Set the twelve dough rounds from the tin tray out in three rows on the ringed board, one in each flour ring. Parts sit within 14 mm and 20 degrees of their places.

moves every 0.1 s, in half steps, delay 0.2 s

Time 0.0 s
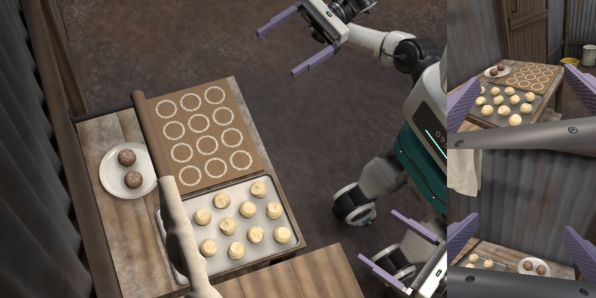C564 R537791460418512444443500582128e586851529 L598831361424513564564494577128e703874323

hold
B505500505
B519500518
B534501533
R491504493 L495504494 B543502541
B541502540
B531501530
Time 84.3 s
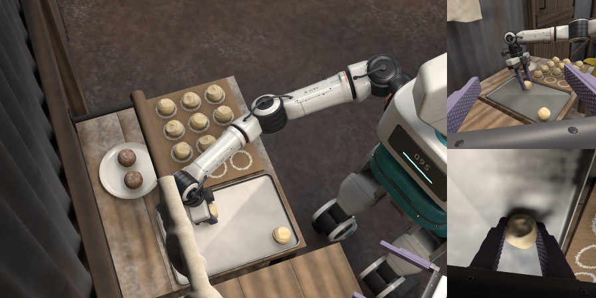C564 R502905399528596508473500596042e538837445 L591831340416513553553494585128e701874317

R500442500
R500480500
hold
hold
R500500514500504514500e493508550
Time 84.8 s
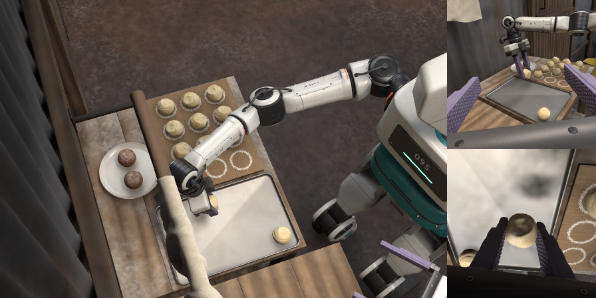C564 R502889399529596508474500596042e536831447 L591831340416513553553494585128e701874317

R499502528499510528500e489516594
R501504538501512534500e495514600
R501502536501512534500
R501500534499512534500
R503500536499512534500
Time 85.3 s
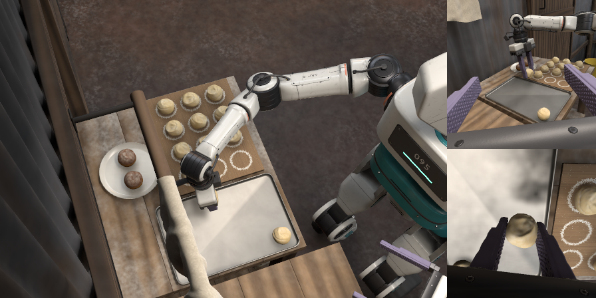C564 R501889405512599507480496598042e535833462 L591831340416513553553494585128e701874317

R501498536499512534500
R501498536499512534500
R501498538501512534500
R499498538501512534500
R499500536501512534500
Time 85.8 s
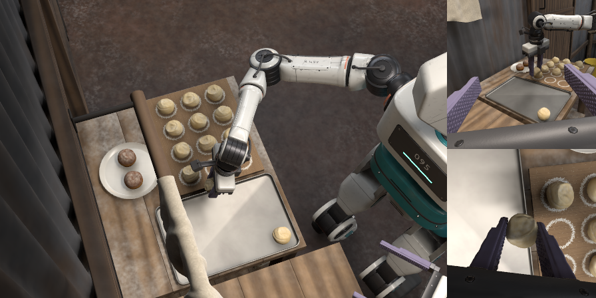C564 R502889414479597506494492599042e537834481 L591831340416513553553494585128e701874317

R501500538501512534500
R501502538501514534500
R501506538501514534500
R501508536501512536500
R501510534499512536500
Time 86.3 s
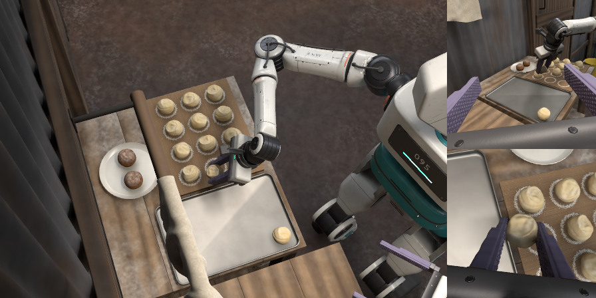C564 R502889425449585511509492599042e541835492 L591831340416513553553494585128e701874317

R501516530499512536500
R501520526501512534500e500512492
R501528522501510526500e485482480
R501538518499506518500e475460469
R501542518500504512500e475458465
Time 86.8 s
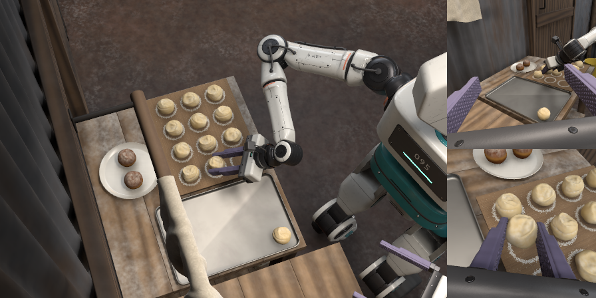C564 R502893433427566517521497598042e544839495 L591831340416513553553494585128e701874317

R502540512e483474470
R502534508502502500521e489488478
R502520504
hold
hold
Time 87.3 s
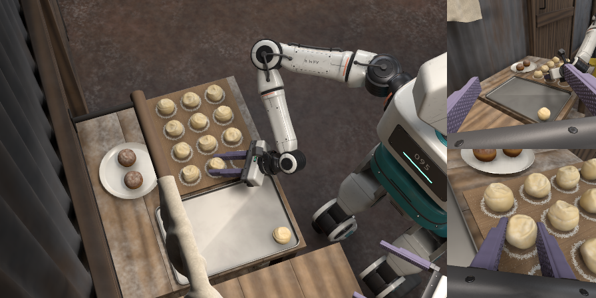C564 R502903437419555521525500597042e539831487 L591831340416513553553494585128e701874317

hold
hold
hold
hold
R508502494500500500477
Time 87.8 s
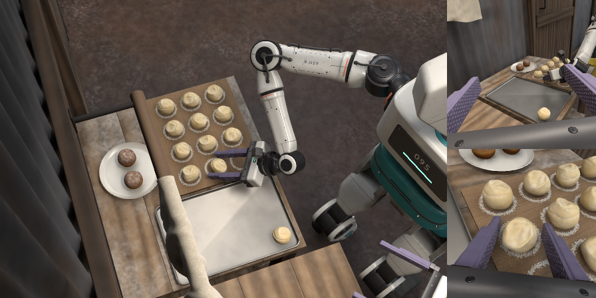C564 R502904438420556521526500597063e539831487 L591831340416513553553494585128e701874317

R514500490
R512500492
hold
hold
hold
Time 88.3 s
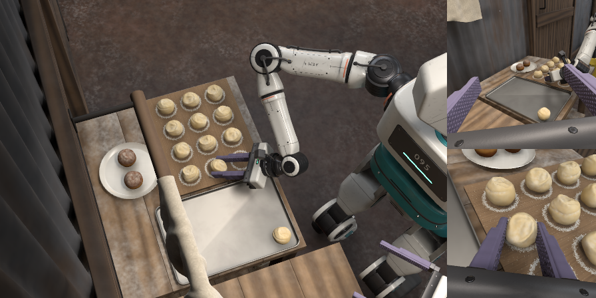C564 R504904436420556521526500597043e538832486 L591831340416513553553494585128e701874317

hold
hold
R498492500
R498484502
R492486506
R488494508
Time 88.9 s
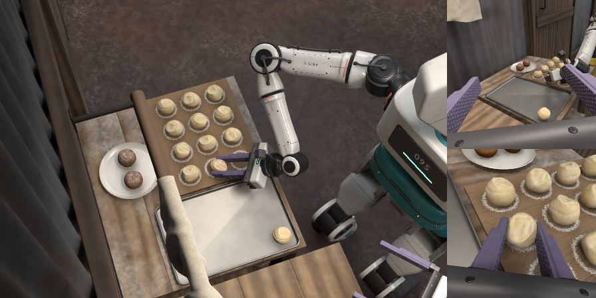C564 R504903436420556521525500597040e538832486 L591831340416513553553494585128e701874317

R490504504
R496512502500500500523
R500512500
R500506500
R500504500
